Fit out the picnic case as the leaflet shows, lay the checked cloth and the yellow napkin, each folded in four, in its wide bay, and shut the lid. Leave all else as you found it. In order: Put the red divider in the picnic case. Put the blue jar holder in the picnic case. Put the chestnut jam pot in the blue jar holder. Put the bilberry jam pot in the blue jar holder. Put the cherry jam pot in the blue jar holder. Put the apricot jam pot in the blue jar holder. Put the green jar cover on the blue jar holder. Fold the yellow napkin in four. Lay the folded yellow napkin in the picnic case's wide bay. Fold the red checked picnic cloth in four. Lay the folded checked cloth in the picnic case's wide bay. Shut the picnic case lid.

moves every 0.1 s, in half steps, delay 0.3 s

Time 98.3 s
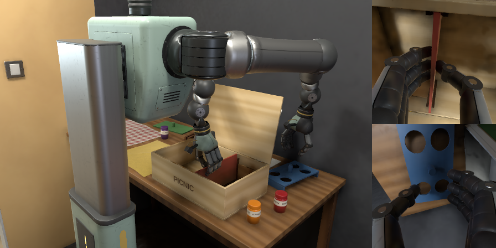C519 R611622542490599510446486583043t500468645i523530647m500530647r477530647e591522470 L521629508518598501434512574001t500510644i523491647m500491646r477491646e504521571

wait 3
Lr500507497
Lt500496499i500504499m500503499r500503499
Lt500501500i500500501m500499500r500499500
Li500499500
Lm500499500r500499500
Lt500501500i500499499m500499500r500499500
Lt500501500i500498500m500498500r500498500
Lt500506500i500494500m500494500r500495500
Lt500510500i500491500m500491500r500491500
Lt500510501i500490500m500491500r500491501
Lm500493500
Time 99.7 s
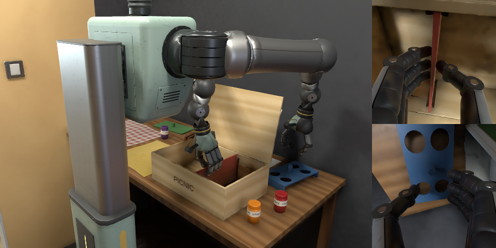C519 R611622542490599510446486583043t500468645i523530647m500530647r477530647e591522470 L521629508518598501434512574010t500514644i523487647m500486647r477487646e504521570

Lt500505500r500496500
hold
hold
Lt500501500
L496480502
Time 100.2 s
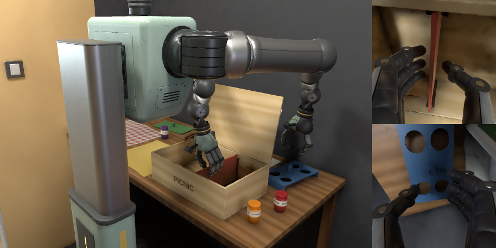C519 R611622542490599510446486583043t500468645i523530647m500530647r477530647e591522470 L521629508518598501434512574027t500523645i523478647m500478647r477479646e504521570

L494450503r500499500
L489424512500504500500t500504500i500496500m500496500r500496500
L481412521501510501500t500507500i500493500m500493500r500492500
L466426542503526503500t500511500i500490500m500490500r500490500
L450458569506546505500t500512500i500488500m500488500r500488500e431452578
L440480589505560507500t500511500i500490500m500490500r500490500e406466593
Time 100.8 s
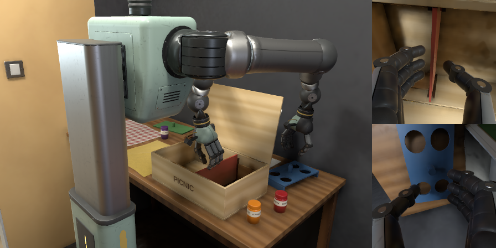C519 R611622542490599510446486583043t500468645i523530647m500530647r477530647e591522470 L520617510518598501436511576030t500525645i523476647m500477647r477476646e501510575

L435488595505562507500
L433490596506562508500
L435490595507562507500
L434490592506562508500m500499500
L434490592506562508500e370486546
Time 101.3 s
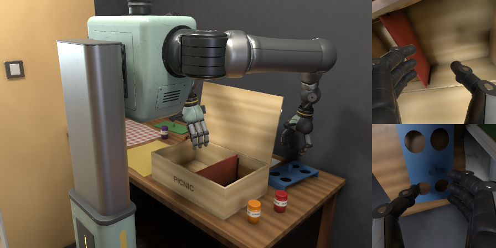C519 R611622542490599510446486583043t500468645i523530647m500530647r477530647e591522470 L506608531513599497478506597057t500538645i523463647m500463647r477463647e476501597

L433490593506562508500e367486535
L433490593507562507500e369492524
L437490589507560507500e382504513
L443490583505556507500e388522506
L450492569505548507500e408524502
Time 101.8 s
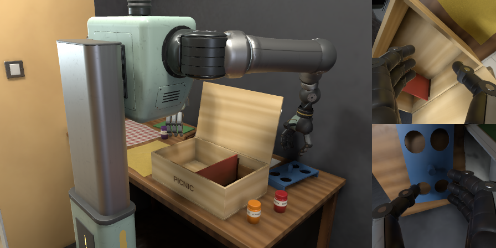C519 R611622542490599510446486583043t500468645i523530647m500530647r477530647e591522470 L488605557505600497535501594059t500539645i523463647m500462647r477462646e439499609

L461494554504538504500e436514496
L477496533504524504500
L491498513503510503500
hold
hold
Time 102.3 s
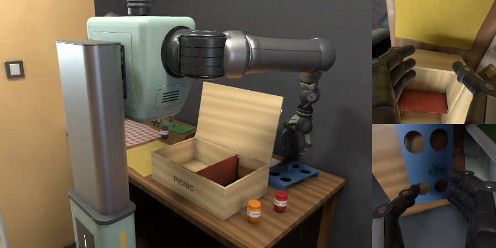C519 R611622542491599510446486583043t500468645i523530647m500530647r477530647e591522470 L475603576501600499572500570059t500539645i523463647m500462647r477462646e416503609

hold
hold
R497528500t500502500i500497500m500497500r500497500
R497558503i500498500m500498500r500498500
R497568503500498500500t500507498i500496499m500496499r500496499 L500498497
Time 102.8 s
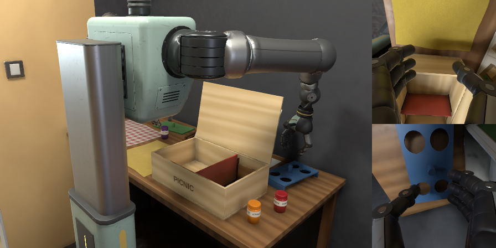C519 R611622542490599510446486583043t500468645i523530647m500530647r477530647e591522470 L475603577500600500573500568059t500539645i523463647m500462647r477462646e416502609

R499560501501498499500t500502500i500499500m500499500r500499500
R499554499t500505499i500497499m500497499r500497499
R500548497t500499501i500500501m500500501r500500501
R498528496
R497510497i500501500m500501500r500501500
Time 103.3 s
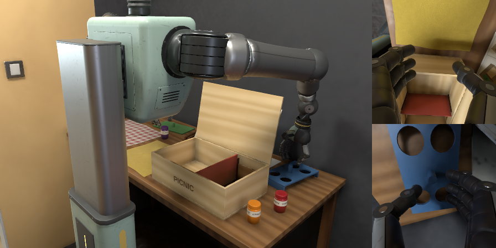C519 R611637543490599510445486583036t500472644i523527646m500527646r477527646e588532475 L475603577500600500573500568059t500539645i523463647m500462647r477462646e416502609

hold
Rt500502500i500497500m500497500r500497500
Rt500505500i500495500m500495500r500495500
hold
Rt500505500i500495500m500495500r500495500
Rt500505500i500495500m500495500r500495500
